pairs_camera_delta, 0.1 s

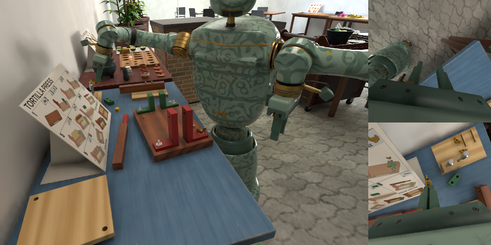R -390 -200 963, -35 82 45, -10 -51 85, 3. L 267 28 604, 3 86 51, -65 40 -64, 36. Base. Camera 483, -3 -86 -51

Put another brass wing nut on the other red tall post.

R: position x=+24 y=+18 z=-29 rotation rx=-1.1 ry=-17.8 rz=-11.2 grip=-3 | L: position x=+0 y=+0 z=+0 | base forward=+0 left=+0 turn_left=+0.0
